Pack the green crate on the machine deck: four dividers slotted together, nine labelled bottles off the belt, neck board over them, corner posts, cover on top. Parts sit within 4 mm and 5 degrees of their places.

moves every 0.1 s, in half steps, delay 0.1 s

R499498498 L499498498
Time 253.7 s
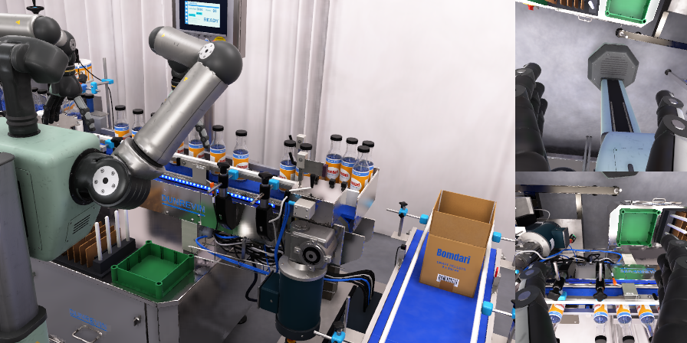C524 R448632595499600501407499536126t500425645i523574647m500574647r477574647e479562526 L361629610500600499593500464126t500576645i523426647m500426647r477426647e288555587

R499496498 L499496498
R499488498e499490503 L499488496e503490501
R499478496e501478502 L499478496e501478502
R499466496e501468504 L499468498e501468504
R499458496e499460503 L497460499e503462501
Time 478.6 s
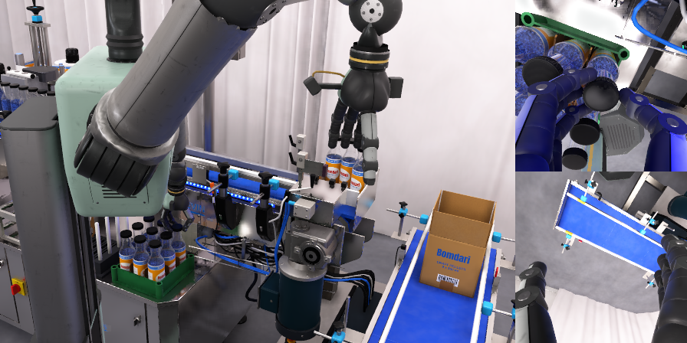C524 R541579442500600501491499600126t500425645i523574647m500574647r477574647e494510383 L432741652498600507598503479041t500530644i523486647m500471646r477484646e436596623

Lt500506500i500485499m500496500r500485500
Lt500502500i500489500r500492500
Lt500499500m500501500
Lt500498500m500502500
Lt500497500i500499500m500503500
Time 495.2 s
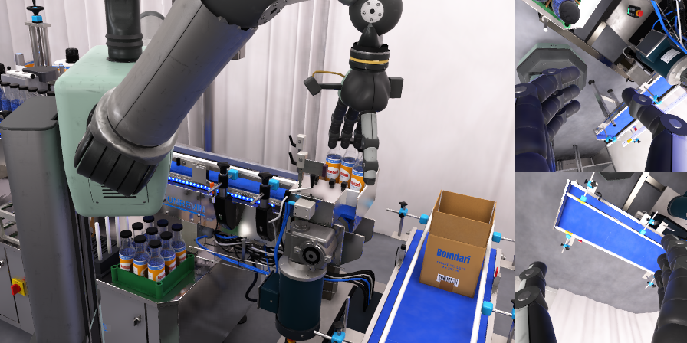C524 R541580442500600501490499600126t500425645i523574647m500574647r477574647e494510384 L419693611539592490591463519049t500534645i523468646m500467646r477468647e422559624

B473517529
B464522539
B456526547
B450529552
B446531557
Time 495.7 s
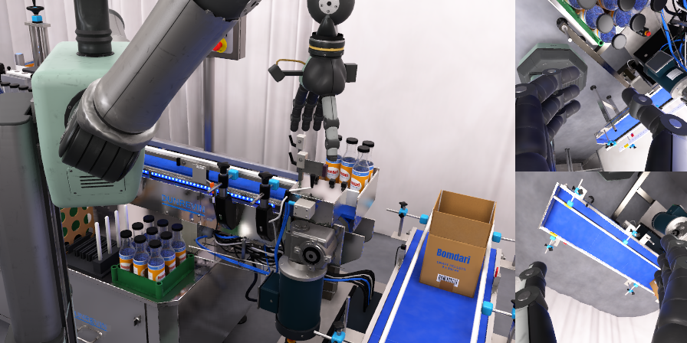C524 R525579467500600501477499597126t500425645i523574647m500574647r477574647e487510400 L380693618540592495588463531049t500534645i523468646m500467646r477468647e387560630

B443532560
B443532561
B444532560
B446531558
B450529553
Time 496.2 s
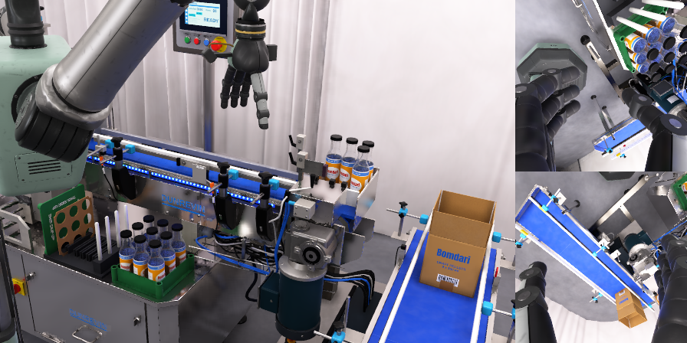C524 R492579503500600501455499590126t500425645i523574647m500574647r477574647e471510428 L317693617540591504578463550049t500534645i523468646m500467646r477468647e322559630

B456526548
L501496497500500500500 B464521539
L505496496 B471517531
B481512521
B491506511
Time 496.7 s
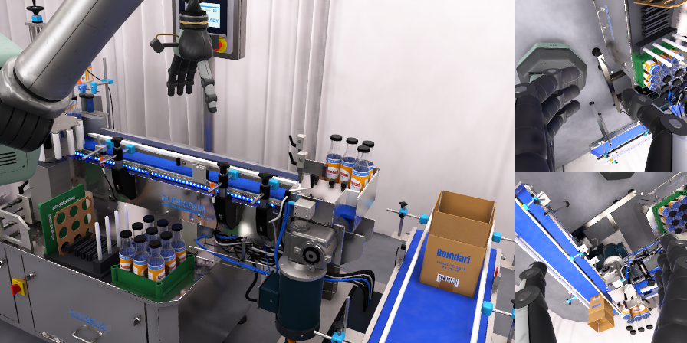C524 R464579522500600501442499582126t500425645i523574647m500574647r477574647e454510446 L275693607540591510570463561049t500534645i523468646m500467646r477468647e274559620

hold
hold
hold
hold
hold
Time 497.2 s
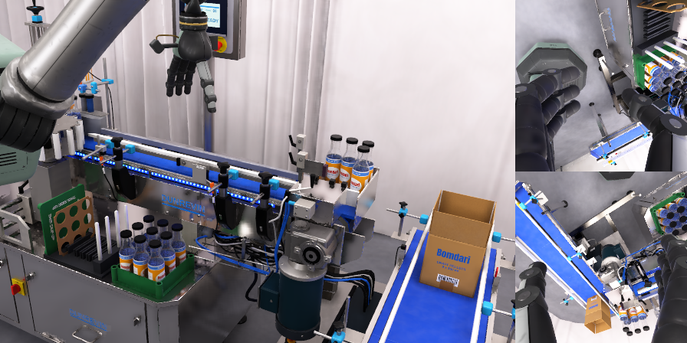C524 R465580523500600501441499581126t500425645i523574647m500574647r477574647e453510449 L274693607539592511569463562049t500534645i523468646m500467646r477468647e269559619

hold
hold
hold
hold
hold
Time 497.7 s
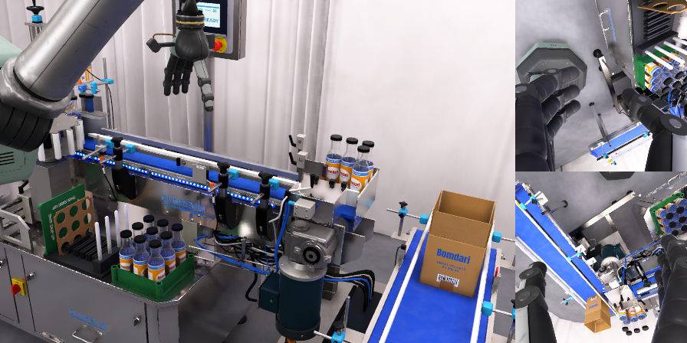C524 R463579523500600501441499581126t500425645i523574647m500574647r477574647e452510449 L273693607539591511569463562049t500534645i523468646m500467646r477468647e269559619

R499502496 L499504496
R496514495e501516502 L497516497e500516500
R497530497e499532503 L497530499e500530500
R499542496e501542502 L499540498e500542500
R501550497e504546501 L501550497e501552502
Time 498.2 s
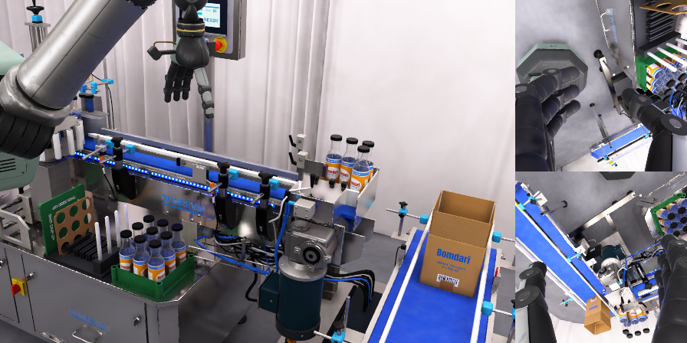C524 R463584523500600501441499581126t500425645i523574647m500574647r477574647e453513449 L273698607539591510569463562049t500534645i523468646m500467646r477468647e269563619

R501552496e504546499 L501550497e501552502
R499542496e500542500 L499540498e500542500
R499540496e500540500 L499538496e500540500
R499536496e501538502 L499536496e500538500
R499534496e499538503 L499534498e500536500
